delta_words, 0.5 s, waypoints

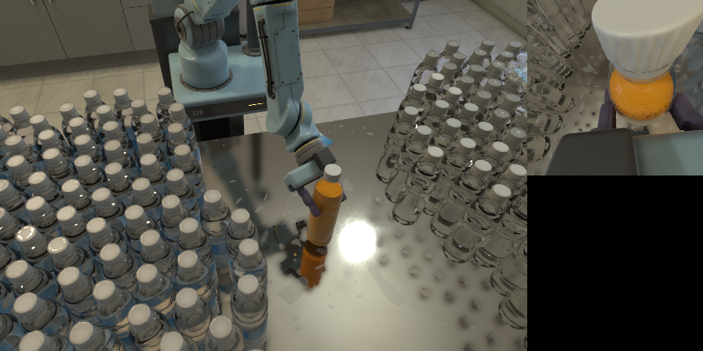R 151 583 463, 50 42 -76, -83 0 -55, 53. Camera 731, 0 75 66, 100 0 0

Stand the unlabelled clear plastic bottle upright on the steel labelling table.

R left 5 down 21 near 11 tipaway 0 close 5
